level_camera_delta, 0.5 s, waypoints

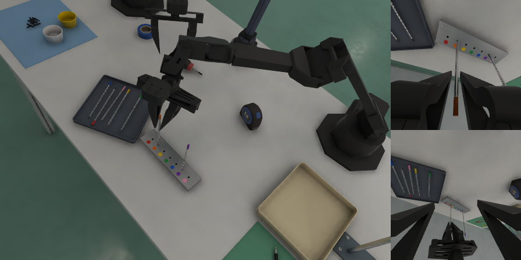R 11 549 602, 3 84 -54, 100 0 6, 66. L -10 591 381, -21 87 -45, 90 0 -44, 13. Camera 713, 11 84 53, 99 -14 0

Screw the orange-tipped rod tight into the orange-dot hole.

R500500500 L501493499499492501499
